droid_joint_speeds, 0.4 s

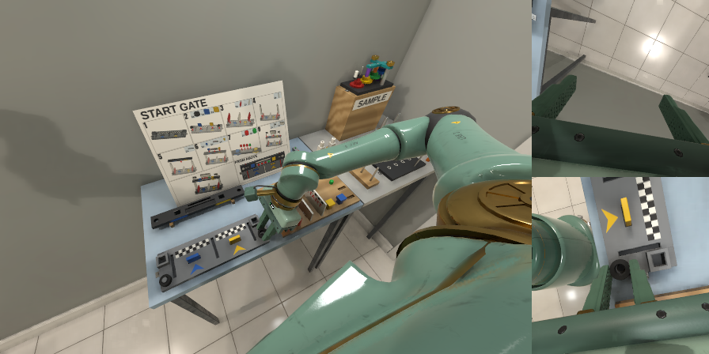R joints 71 67 -90 133 -128 65 -31, 354 -182 46, 7 40 -91, 99 -17 0, 25. L joints 141 58 -128 105 -102 100 -172, 474 338 249, 0 0 -100, 0 100 0, 110. Torso joints 277. Base. Camera 156 -46 530, 54 -39 -74, -58 -81 0

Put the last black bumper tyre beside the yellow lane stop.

[-0.05, -0.03, -0.02, -0.04, -0.04, -0.04, 0.01, 1.00, 0.00, 0.00, 0.00, 0.00, 0.00, 0.00, 0.00, 0.00, 0.000, 0.000, 0.000, 0.000]
